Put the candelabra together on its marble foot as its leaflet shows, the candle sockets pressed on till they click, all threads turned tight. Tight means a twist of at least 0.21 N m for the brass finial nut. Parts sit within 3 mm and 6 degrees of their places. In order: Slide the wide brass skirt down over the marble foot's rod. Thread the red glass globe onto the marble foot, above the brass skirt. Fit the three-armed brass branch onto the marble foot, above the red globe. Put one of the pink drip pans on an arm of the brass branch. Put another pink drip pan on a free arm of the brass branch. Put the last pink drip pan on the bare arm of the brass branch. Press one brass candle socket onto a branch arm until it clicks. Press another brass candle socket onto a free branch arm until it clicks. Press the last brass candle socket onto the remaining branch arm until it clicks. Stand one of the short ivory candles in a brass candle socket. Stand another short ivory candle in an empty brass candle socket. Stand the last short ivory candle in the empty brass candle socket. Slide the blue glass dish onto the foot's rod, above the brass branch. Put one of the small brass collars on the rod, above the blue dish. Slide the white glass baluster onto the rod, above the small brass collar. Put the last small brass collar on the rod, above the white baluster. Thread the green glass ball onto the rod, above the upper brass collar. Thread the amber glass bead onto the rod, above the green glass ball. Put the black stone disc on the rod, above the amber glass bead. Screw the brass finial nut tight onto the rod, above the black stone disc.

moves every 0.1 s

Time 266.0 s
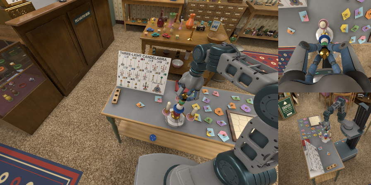C550 R567626357500600500551500414034t500474658i526500658m500527658r473500658e584548288 E508550

R500500500500456500500
R500500500500446500500
R500500500500444500500
R500500500500444500500
R500500500500444500500
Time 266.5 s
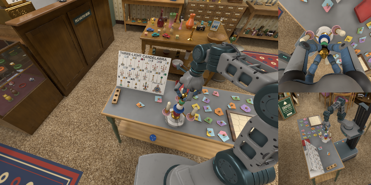C550 R567626357500600500600500495033t500474657i526500658m500526658r474500658e584548288 E508550

R500500500500444500500
R500500500500444500500
R500500499500444500500
R500500499500444500500
R500500500500444500500
